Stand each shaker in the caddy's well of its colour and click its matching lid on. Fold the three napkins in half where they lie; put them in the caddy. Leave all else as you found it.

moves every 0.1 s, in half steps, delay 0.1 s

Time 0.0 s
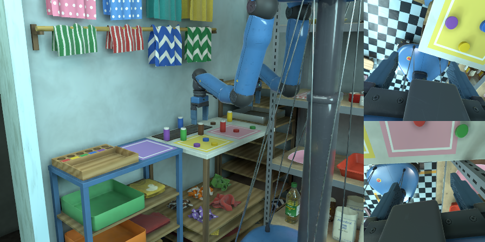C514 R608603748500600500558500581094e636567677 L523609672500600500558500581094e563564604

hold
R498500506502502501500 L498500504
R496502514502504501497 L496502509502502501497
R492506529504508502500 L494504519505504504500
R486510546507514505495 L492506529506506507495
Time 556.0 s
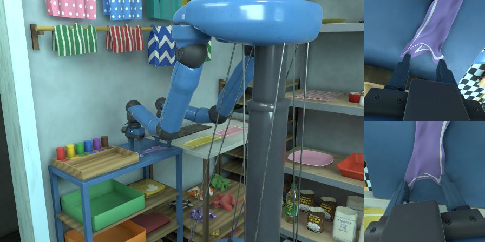C514 R474649697500600500409500542061e544596660 L442644663500600501579500438057e485597596

L498498514500514500500
L499502508500510500500
hold
L499502502
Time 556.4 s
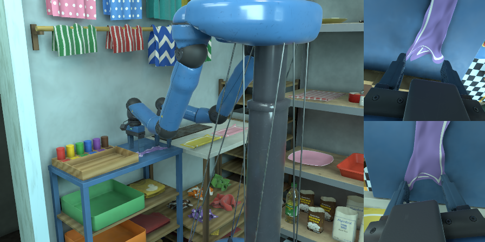C514 R474649697500600500409500542061e544596660 L442643665500600500573500431067e484595598

hold
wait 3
R500520500500500500500 L504510502500512500482
L511518500499522502500
R500520500500500500497 L508520501499516502500
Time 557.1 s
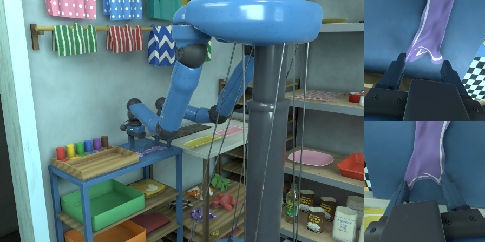C514 R474649697500600500409500542061e544596660 L443644665500600500568500427067e484596598

R500520500500500500490 L501518503
R500520500501500498490 L497518501
R500520500503500499490 L497516501
L497514501
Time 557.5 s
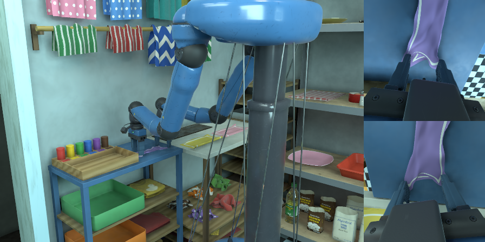C514 R474649697500600500409500542061e544596660 L444648665499600500565501424049e486596597

R500520500500500500500 L497514503
L497512503
L497516501
R500520500500500500505 L497518501500500500497
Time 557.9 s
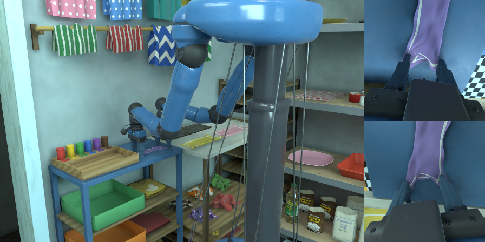C514 R474649697500600500409500542053e544596660 L444649665500600500565500424050e486596597

L497522501500500500509
hold
L497524501500500500514
L498526499500500500503
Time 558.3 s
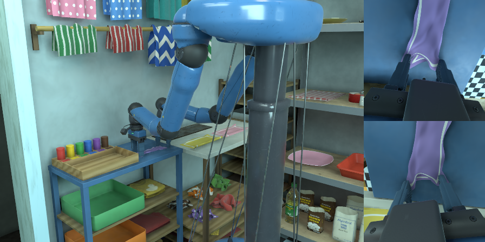C514 R474649697499600500409499542057e544596660 L444649665500600500565500424050e485596598

hold
hold
L501526498500500500505
hold
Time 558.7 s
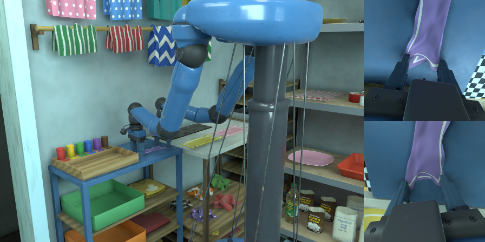C514 R474649697499600500409500542059e544596660 L443649665500600500565500424053e485596598

L502526494
hold
L502526494499502502506
L505526493
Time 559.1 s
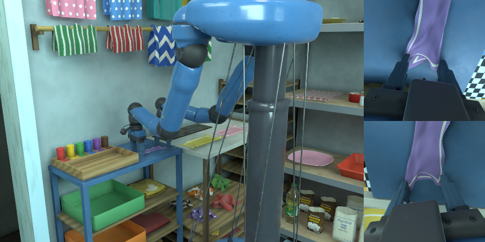C514 R474649697499600500409500542059e544596660 L443649665500600501565501424057e485596598

L507526490
hold
R503520499501500498505 L507526490498500499506
R504520500
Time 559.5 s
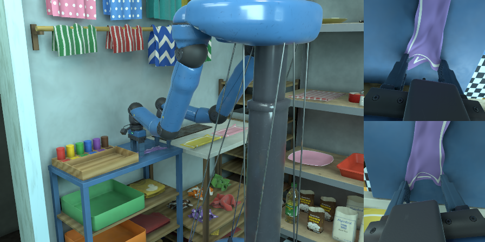C514 R474649697500600500409500542059e544596660 L443649665499600501564501424061e485596597

R505520498 L507526490
hold
R505520498500500500508 L507526490500502500506
R508520497 L507526488
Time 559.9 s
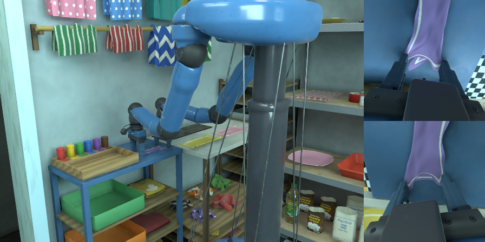C514 R474649697499600500409499542065e544596660 L443649665500600501564501424064e486596597

R511520496 L508526486
hold
R511520496501500498506 L507526488497502501506
hold
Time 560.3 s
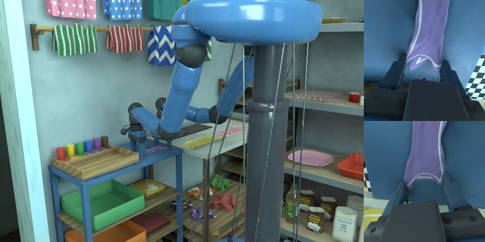C514 R474649697499600500409499542069e544596659 L444649664500600501564501423068e486597596

R511520496 L507526488
hold
R511520496501500498505 L507526488500500500506
L507526488
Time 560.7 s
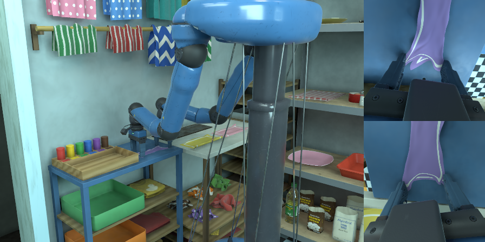C514 R475649697499600500409499542072e545596659 L444649664500600501564501423071e486597596

R511520496 L508526486
hold
hold
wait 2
R503520497 L502524496498500499500
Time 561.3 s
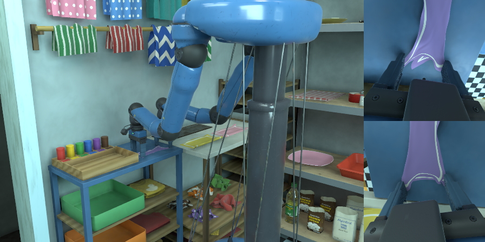C514 R475649697500600500410500543072e545597659 L444649664500600501564501423071e486597596

R501518498 L497524503496500498500
R501512498500500500500
R501506498
R499498502
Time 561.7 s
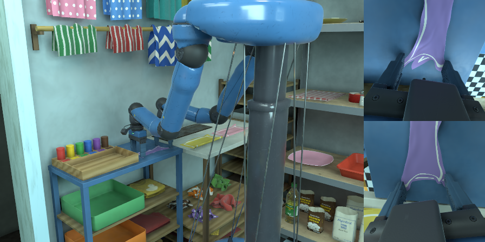C514 R475649696500600500410500543073e545597659 L444649664500600500564500423073e486597597

R499492502 L498522499498500499505
R497486501 L497522501498498499500
R497486501498500499491 L495522502500496500500
R497484501498496499500 L495522502501494498500
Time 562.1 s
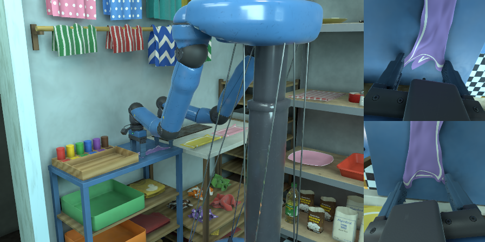C514 R475647696500600500410500543074e545597659 L444649664500600499564500423072e486597597

R498484499500492500483 L498522499499494497503
R500490496500490500500 L496524498498496499500
R500498496500490500500 L496524498498496499500
L496524498498494499500
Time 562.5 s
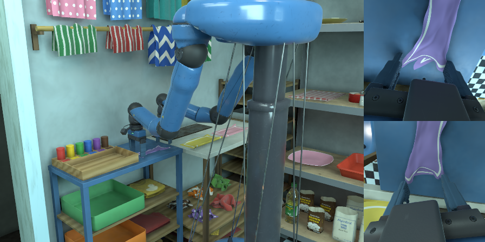C514 R476643696499600500408500538057e545597659 L443649665500600500567500426080e485596598

L495524496500494500504
L494524498499494497500
R497504501 L494524498498494499500
L495524496498494499500
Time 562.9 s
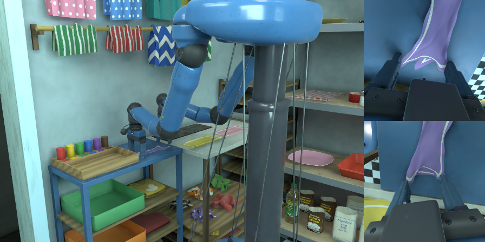C514 R476643695499600500407499536057e545597659 L443649665500600500569500428082e485596598

L495524496498494499504
L495524496498494499500
L496524494498494499500
L496524494498494499500
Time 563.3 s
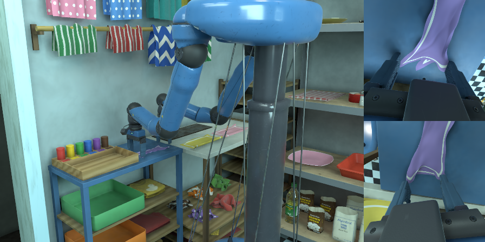C514 R476643695499600500407499536057e545597659 L442649665500600500572500430086e484596598

L496524494498494499504
L493524495498494499500
L496524494498494499500
L496524494498494499500
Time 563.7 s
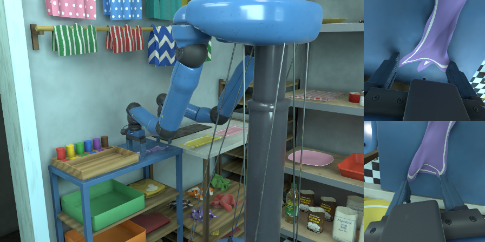C514 R476643695499600500407499536057e545597658 L442649665500600500574500433090e484596598

L494524493498494499503
L494524493498492499500
L494524493
L496524494498494499500
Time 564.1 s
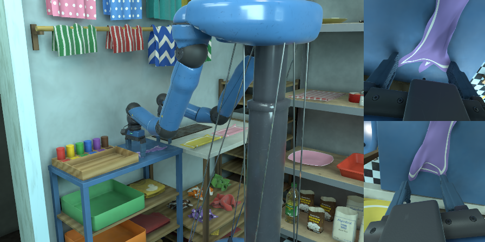C514 R476643695499600500407499536057e545597658 L441649665500600500576500436093e484595598

L494524493498492499500
hold
hold
hold
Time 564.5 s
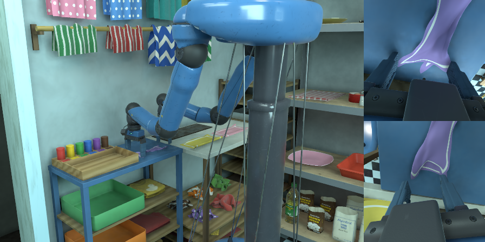C514 R476643695499600500407499536057e545597658 L441649665500600500578500437094e484595598

hold
R495504502
R492504503
R493504501
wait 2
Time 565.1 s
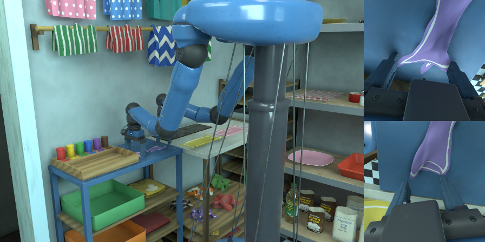C514 R475643695499600500407499536057e545597659 L441649665500600500578500437094e484595598

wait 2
R482506490499510497493
R469510480500520496500
R476514485501514498500
R491518496
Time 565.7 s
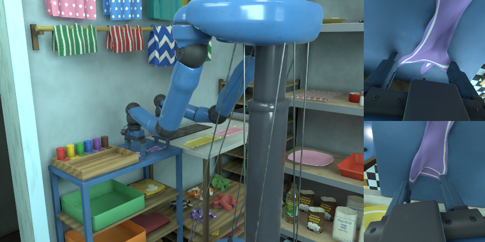C514 R472644693501600500410501543057e542596658 L441649665500600500578500437094e484595598

R497518501
R497516503
R497514501
R497514501
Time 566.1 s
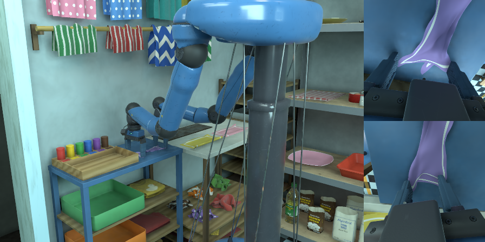C514 R471648692500600500410500544050e542596658 L441649665500600500578500437094e484595598

R497514501
R497514501
R497516501
R497518501499502497500
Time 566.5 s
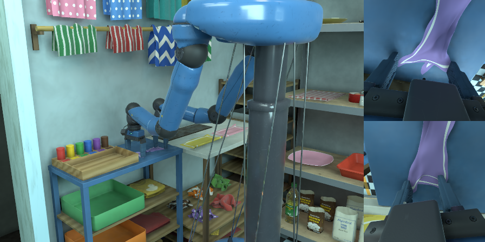C514 R471649692500600500410500544050e543596658 L441649665500600500578500437094e484595598

R497520501
R497522501499500497503
R497522503
R498522506499502497500
hold
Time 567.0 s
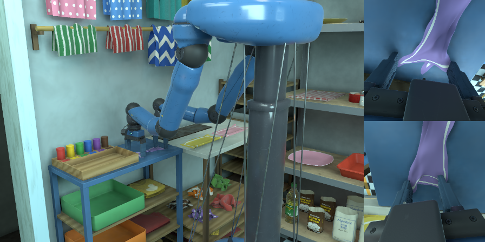C514 R471649692500600500411500545050e542595658 L441649665500600500578500438094e483595599

R499522506499502497505
R499522508499504497500
R500522509
hold
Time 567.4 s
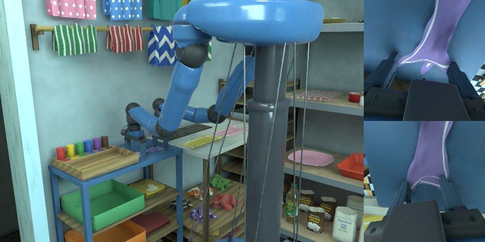C514 R471649693500600500411500546055e542595658 L441649665500600500578500438094e484595598

R502522510499504497505
R502522512
R502522512502502496500
R503522512502502496500
